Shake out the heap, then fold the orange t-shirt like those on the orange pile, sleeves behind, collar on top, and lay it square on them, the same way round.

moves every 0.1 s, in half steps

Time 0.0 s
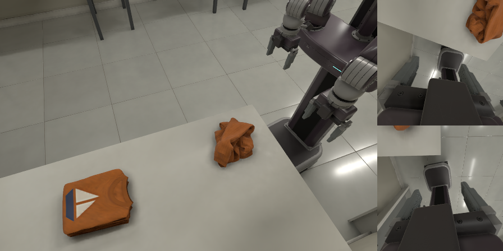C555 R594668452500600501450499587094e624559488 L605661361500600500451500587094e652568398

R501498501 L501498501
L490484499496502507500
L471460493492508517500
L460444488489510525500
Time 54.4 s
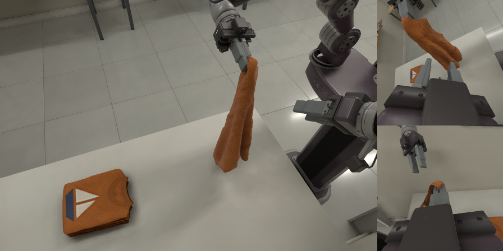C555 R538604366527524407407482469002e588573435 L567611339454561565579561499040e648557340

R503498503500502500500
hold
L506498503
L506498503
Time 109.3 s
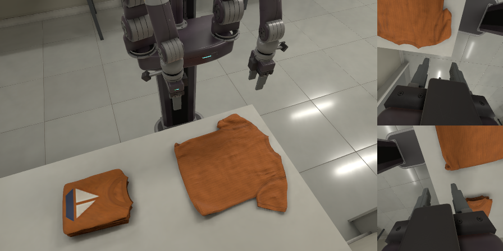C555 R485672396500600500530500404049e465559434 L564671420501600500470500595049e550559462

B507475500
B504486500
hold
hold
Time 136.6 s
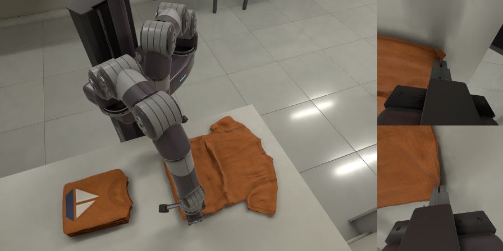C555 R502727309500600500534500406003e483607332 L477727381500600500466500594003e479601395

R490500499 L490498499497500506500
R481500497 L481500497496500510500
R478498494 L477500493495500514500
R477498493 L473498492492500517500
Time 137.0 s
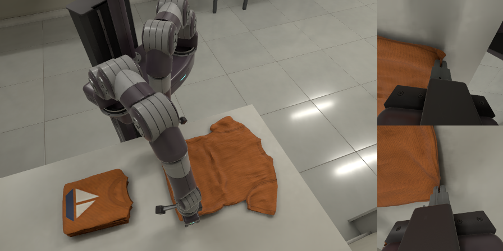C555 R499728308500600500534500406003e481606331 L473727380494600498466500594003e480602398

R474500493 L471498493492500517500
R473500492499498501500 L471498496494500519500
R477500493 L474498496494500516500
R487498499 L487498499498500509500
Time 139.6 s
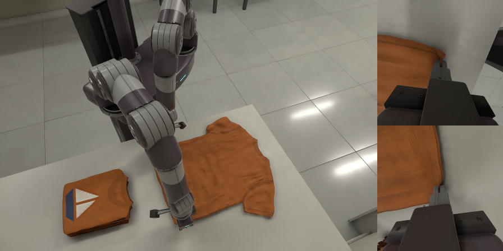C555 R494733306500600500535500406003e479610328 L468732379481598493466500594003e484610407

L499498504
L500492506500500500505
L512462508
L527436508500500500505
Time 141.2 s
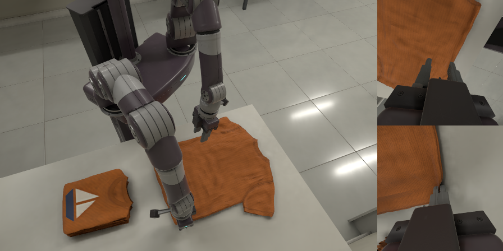C555 R494733306500600500534500406003e479610328 L513696377487599495448498585039e509581417

L578454530507476493500
L575468554504476493500
L574476567504474493500
L573478568505474494500
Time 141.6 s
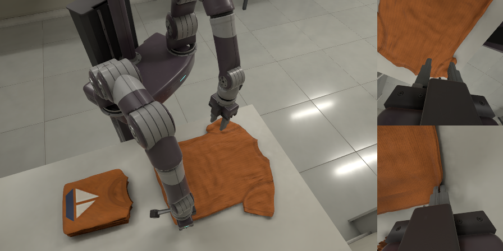C555 R494733306500600500534500406003e479610328 L530688386492600496433498574039e515575426

L573476568505474494500
L573476568505476494500
L573478568504476496500
L573478571505474494500
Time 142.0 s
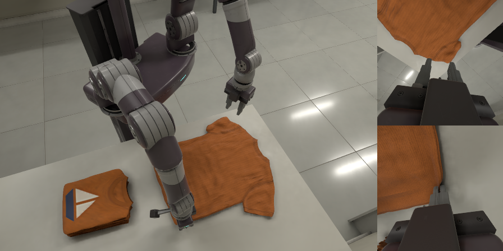C555 R494733306500600500534500406003e479610328 L546684400496600497420498560039e520572435

L573476568505474494500
L569478564504476493500
L542486543504486496500
hold
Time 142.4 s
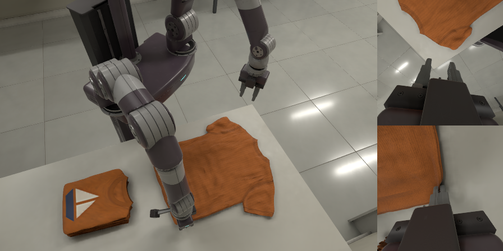C555 R494733306500600500534500406003e479610328 L559679412499600499412500547039e523570441

R499498501 L501498501501498499500
L500498500
hold
hold
R501498501499498499500 B500501498
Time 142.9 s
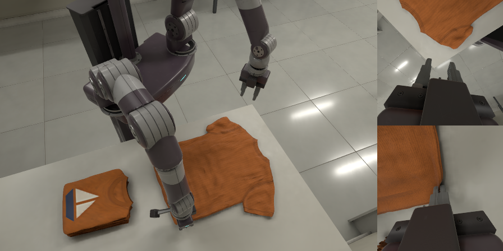C555 R494733306500600500534500406003e479610328 L560679412500600500411500546039e523570441

R504498501 B500501496
R506498503500498500500 B501501495
R506498503 B501502495
R507498504500498500500 B501502494
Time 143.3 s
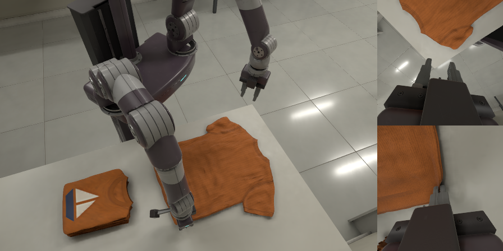C555 R494733306500600500534500406003e479611329 L560679411500600500412500547039e524570441

R509498505500496500500 B501502492
R510498504500496500500 B501503491
R513498504500496500500 B501504490
R514498505499496499500 B502504488
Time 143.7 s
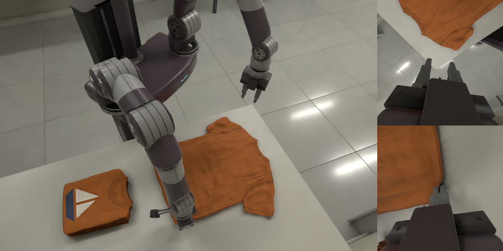C555 R495733306500600500534500406003e479611330 L560679409500600500413500550039e525570440

R514498505499494499500 B502504487
R517498505500494500500 B502504486
R517498505500494500500 B502504486
R517498505500494500500 B502505484
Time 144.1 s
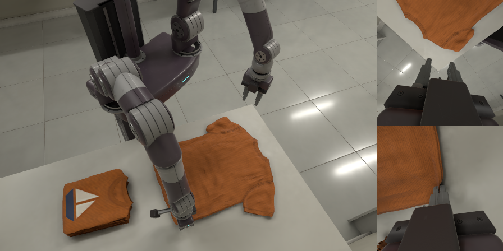C555 R495733306500600500535500406003e478611331 L561679405500600500415500553039e527570437

R519498506500494500500 B502505483
R522498506500494500500 B502505482
R523498507500492497500 B502506482
R524498506500492497500 B503506481
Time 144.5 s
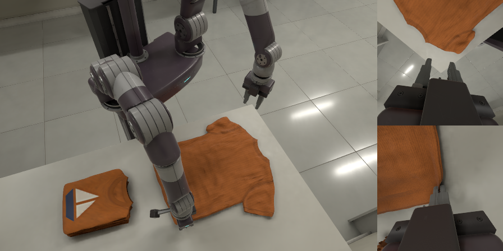C555 R494733306500600500534500406003e477612332 L561679401500600500418500558039e529570435

R524496506500492500500 B503506480
R524498506500492500500 B503506479
R525500509500492500500 B503507479
R526498507500492500500 B503507479
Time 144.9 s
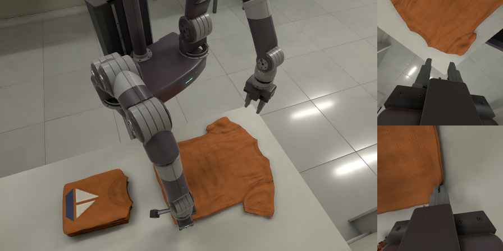C555 R494733306500600500534500406003e477613334 L562679396500600500422500563039e532570432

R527498506499490499500 B503507478
R529498507499490499500 B503507476
R527498508500492500500 B503507476
R527498508500490500500 B503507476
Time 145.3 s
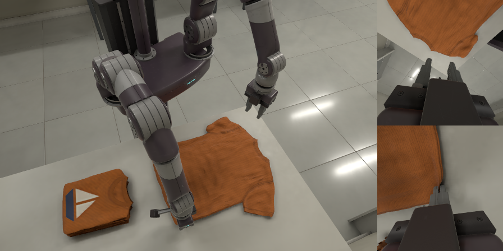C555 R494732306500600500534500406003e476614336 L562679390500600500427500568039e534570428

R529498507500490500500 B503507476
R530498508500490500500 B503508476
R529498507499490499500 B503508476
R530498508499490499500 B503508475
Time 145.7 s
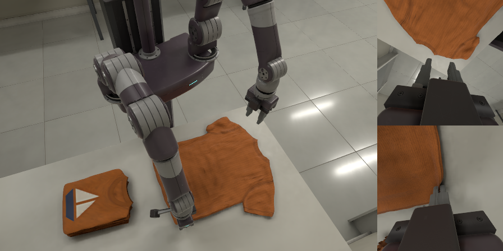C555 R494733306500600500535500406003e476615338 L561679384500600500432500573039e536570424

R530498508500492500500 B504507475
R529498507500490500500 B504507475
R527498506501490499500 B503508476
R529498507501490499500 B503508476
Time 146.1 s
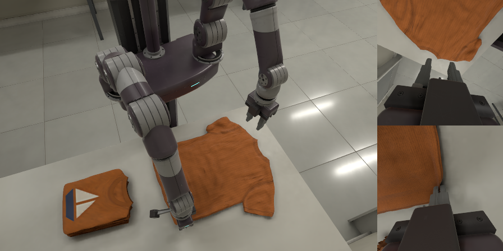C555 R494733306500600500534500406003e476616339 L560679378500600500437500578039e539570419

R530498508499490499500 B503507476
R530498508499492499500 B503507476
R527498508500492500500 B503508476
R526498507500490500500 B503507477
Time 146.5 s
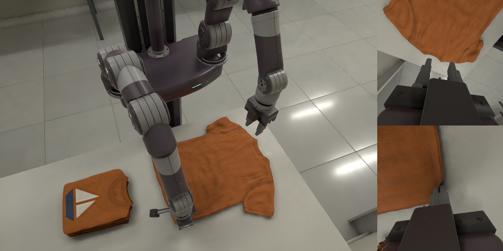C555 R494732307500600500534500406003e475617341 L558679372500600500444500583039e540570415

R527498506500490500500 B503507478
R527498506500492500500 B503507478
R526498507500492500500 B503507478
R525498509499492499500 B503506479
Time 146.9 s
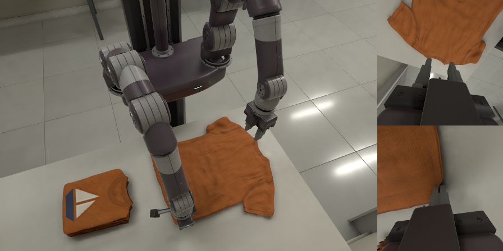C555 R494732306500600500534500406003e476618343 L557679366500600500450500586039e541570411

R523498507499492499500 B503506480
R523498504500492500500 B503506481
R523498504500492500500 B503506481
R522498506500494500500 B502505482
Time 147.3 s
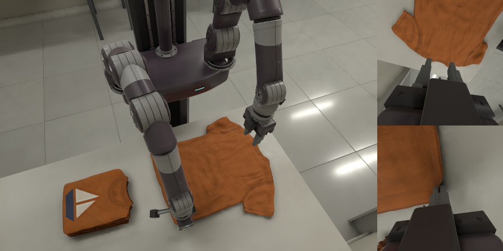C555 R494732306500600500534500406003e476619344 L555679362500600500455500589039e542570407

R519498506500494500500 B502505483
R517498505499494499500 B502505484
R517498505499494499500 B502505485
R517500505500494500500 B502505486
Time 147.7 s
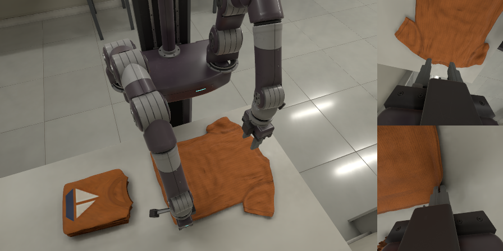C555 R494732306500600499534499406003e476620346 L553679358500600500459500591039e543570404

R516500506500494500500 B502504487
R514498505500496500500 B501503488
R510496504500496500500 B501503489
R509498505 B501503490
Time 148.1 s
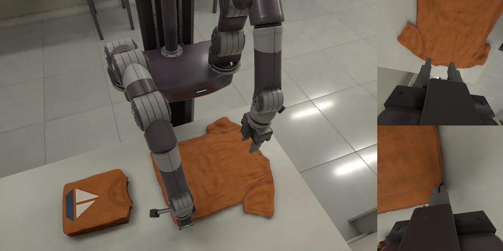C555 R494732306500600500534500406003e476621346 L552679355500600500463500593039e543570401

R510498504499496499500 B501503492
R509498502 B501503493
R506498503500498500500 B501502494
R506498503 B501501495
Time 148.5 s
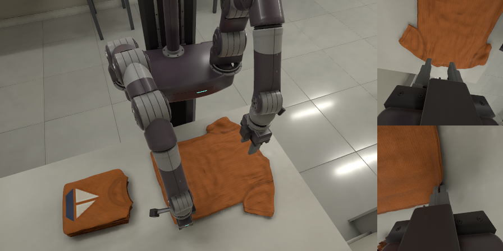C555 R494733306500600500534500406003e476621347 L551679354499600500465500594039e543570400

R503498503500498500500 B501501496
hold
hold
R501498501
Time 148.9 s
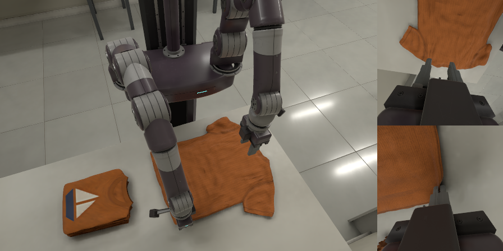C555 R494733306500600500534500406003e476621347 L551679353500600500466500594039e543570399

hold
R499498501
hold
hold
L516526476
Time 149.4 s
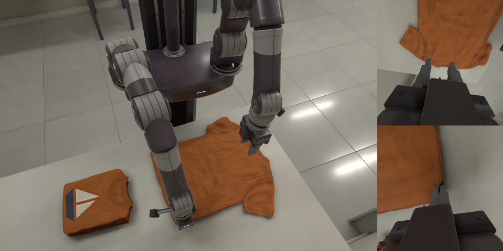C555 R494732306500600500534500406003e476621347 L551680352500600500466500594039e543570399

L533552451
L541564440
L541564440
L539562441
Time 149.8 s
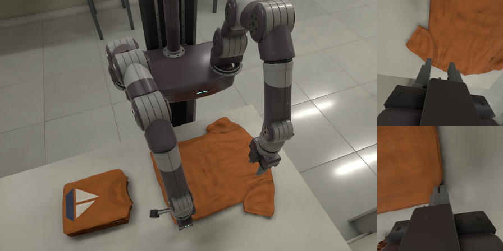C555 R494733306500600500534500406003e476621347 L560694339499600501466499594039e549582385

L539560444
L541562443
L541562440
L539564441
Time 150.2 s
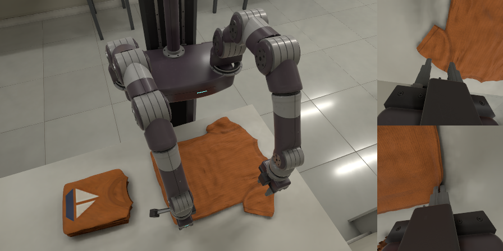C555 R494732306500600500534500406003e476621347 L567706328499600501465499594039e555598373

L539562441
L539562441
L538560446497500497500
L522556466
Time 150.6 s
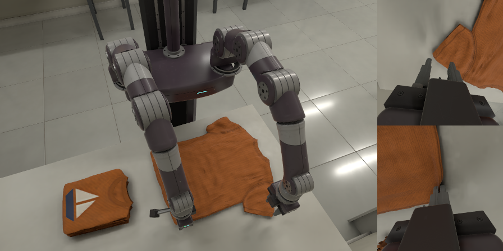C555 R494732306500600500534500406003e476621347 L577722314499600501466499594039e560618365

L507550490
L499548501
L499542501
L499526501
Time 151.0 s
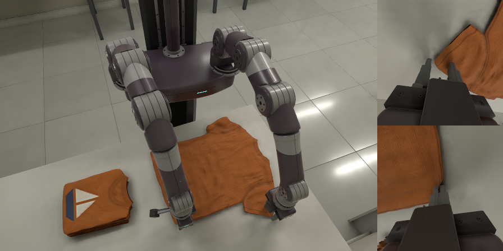C555 R494732306500600500534500406003e476621347 L577732313500600500466500594039e561628364

hold
hold
hold
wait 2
L496496499
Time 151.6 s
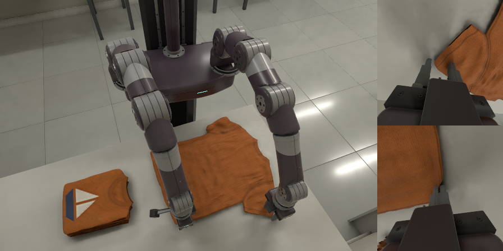C555 R494732306500600500534500406003e476621347 L577732313500600500466500594039e561629364

hold
hold
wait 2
L497500503
L497502503
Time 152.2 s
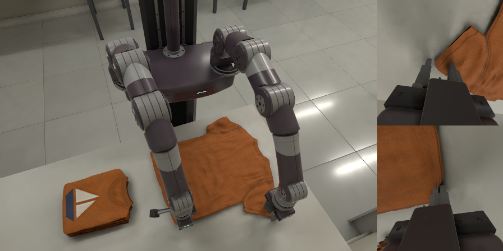C555 R494732306500600500534500406003e476621347 L577732313500600500466500594039e561629364

L499504501
hold
L500502503
L500502503
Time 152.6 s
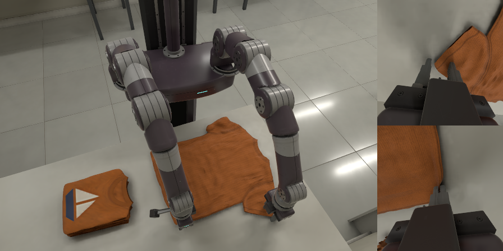C555 R494732306500600500534500406003e476621347 L577733313500600500466500594039e561630364

L497502503
L497502503500500500495
L497502503
L497502506500500500492
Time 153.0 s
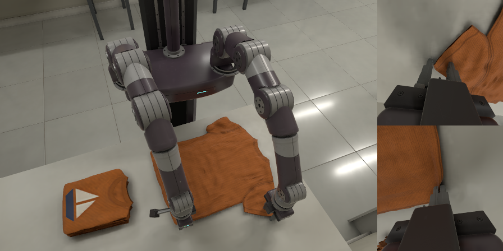C555 R494732306500600500534500406003e476621347 L577734313500600500466500594034e561631364

hold
L497502506500500500492
L497502506
L497502506500500500495
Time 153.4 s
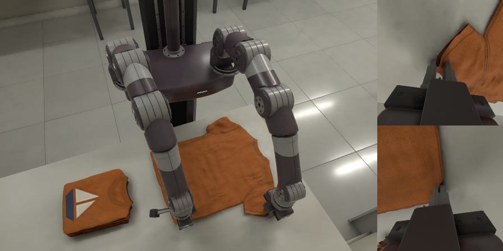C555 R494732306500600500534500406003e476621347 L576734314500600500466500594020e561630364

L496502507
L497502506500500500495
L497502506
L498502509500500500495
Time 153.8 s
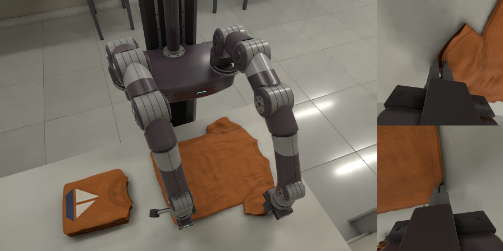C555 R494732306500600500534500406003e476621347 L576734315500600500466500594010e560630364

L496502510500500500495
hold
L497502506
hold
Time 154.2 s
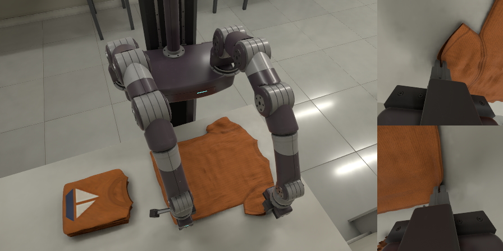C555 R494732306500600500534500406003e476621347 L576734315500600500466500594003e560629364

hold
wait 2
R497494503 L496486510
R495490506 L495470517500502500500
R493488507 L495460517
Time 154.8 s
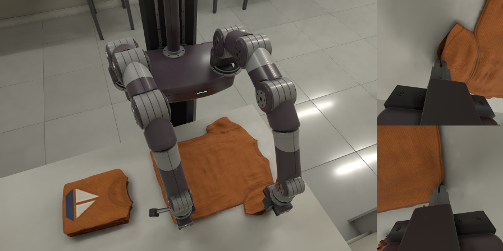C555 R494731307500600500534500406003e476620347 L575730318500600500466500594003e560625365

R492490509 L494460519
R493488510499500499500 L490460526499500499500
R495484512496500499500 L486460533496500499500
R494482516494500497500 L485460538
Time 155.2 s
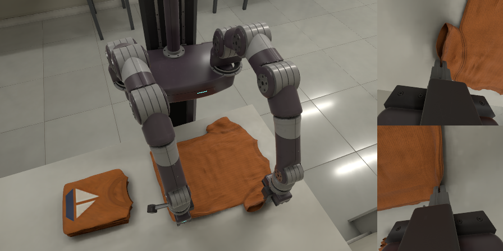C555 R493729309501600498534497406003e475616348 L573722323501600498467502594003e559613368

R492480517493500496500 L487460539499500499500
R492480517494500497500 L485460538499500499500
R494482516494500497500 L485460538497500500500
R495486514490500496500 L485468538496500499500
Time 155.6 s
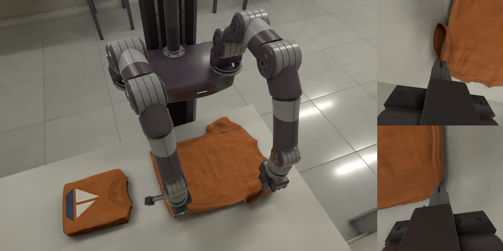C555 R492725312503600493534493406003e474609351 L571714330501600496467505594003e557601373

R494488516488500495500 L487476539496500499500
R494488516487500494500 L485478538496500499500
R492488515487500494500 L486478536496500499500
R492488515487500494500 L485478538496500499500
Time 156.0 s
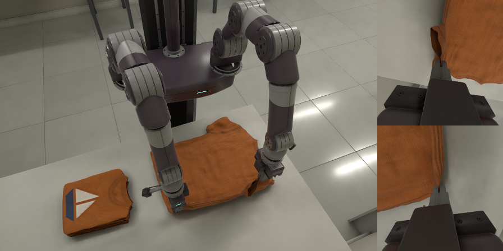C555 R490723315508598483533481408003e473604353 L567709339503600491467509594003e555593379

R494488516487500494500 L487478539496500499500
R494490516486500495500 L486478536496500499500
R494490516486500495500 L487482539496500499500
R494494516484500494500 L484494542494500497500
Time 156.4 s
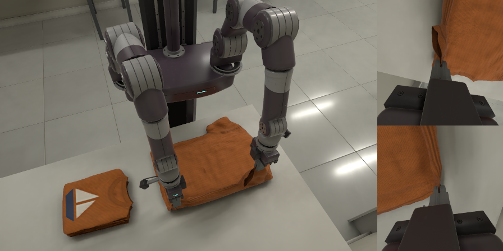C555 R489721319512595472532470410003e472600356 L565705348504599487467514593003e553586385

R494500519483500492500 L483506546493500496500
R493502520481500491500 L481512548491500498500
R491502519481500491500 L483512549493500499500
R491502522481500491500 L483512549493500499500
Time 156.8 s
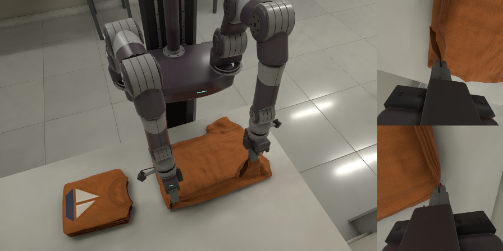C555 R488721323518590460530456415003e471601358 L561708358506598481467520592003e551585389

R493502520481500491500e499508504 L483514546491500498500e497502500
R494506516485500492500e501518501 L484520542490500496500
R495510514488500495500e503522494 L486526536490500496500
R492510515488500495500e501522496 L486528533489500498500e500514497
